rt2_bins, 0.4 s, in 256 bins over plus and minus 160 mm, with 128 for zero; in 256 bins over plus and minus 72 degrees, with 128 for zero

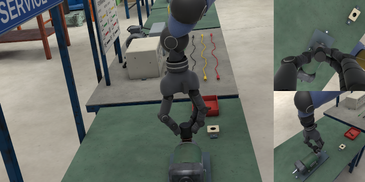R 811 42 144, -1 0 -100, -91 -41 1, 24, tips 0 -23 176, 15 22 177, -15 24 178. Base. Camera 732 1033 667, 19 -91 -37, -98 -14 -14

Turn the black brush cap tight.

0 127 127 128 127 128 50 240 128 128 128 128 128 128 128 128 128 128 128 128
